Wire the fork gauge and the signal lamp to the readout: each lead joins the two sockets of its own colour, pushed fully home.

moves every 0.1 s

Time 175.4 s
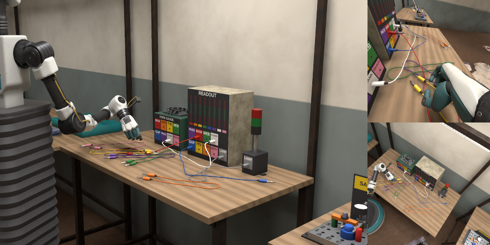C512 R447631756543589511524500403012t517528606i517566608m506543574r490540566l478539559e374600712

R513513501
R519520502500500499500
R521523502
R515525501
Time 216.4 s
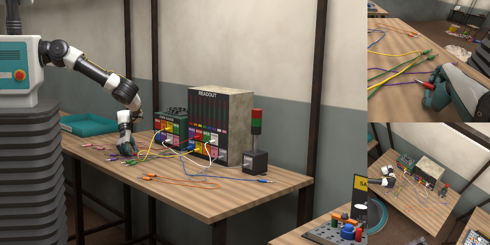C512 R440648743543589486470500405011t517528607i518565607m506543574r490541566l479539560e434564713

hold
Rr500499500
Rt500505500i500496501
R498500501
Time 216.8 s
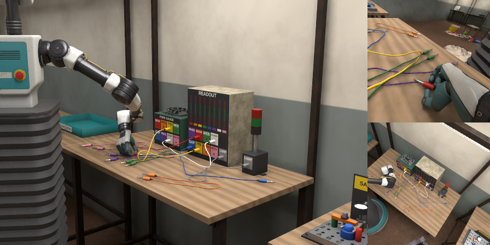C512 R440648743543589486470499405008t518530607i518564607m506543574r490540566l479539560e434564713

Ri499501501
Rt500502500
Rr500501500
R498500502
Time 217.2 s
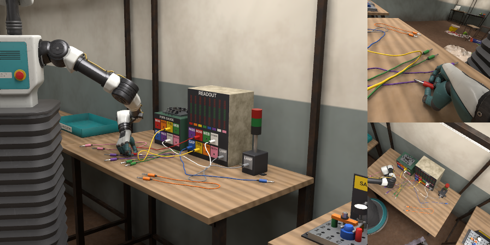C512 R440648743543589486470500405005t518533606i518565607m506543574r490540566l479539560e434564713

Rt500499499i500498500r500500499
Rt501504497i501494498m500500497r500500497l500500498
Rt501509495i502490496l500500497
Rt501510495i502489496m500500497r500500497l501500497
